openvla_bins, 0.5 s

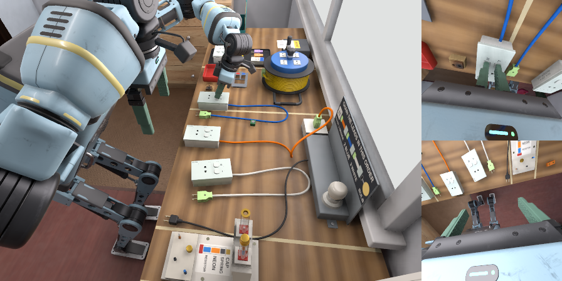R -111 -66 513, 5 69 72, -13 72 -68, 110. L 29 -180 969, -29 63 72, -13 72 -69, 14. Base. Camera 634, -5 -69 -72

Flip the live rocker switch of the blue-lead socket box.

128 128 128 128 128 128 255 127 123 123 129 124 132 33 128 128 128
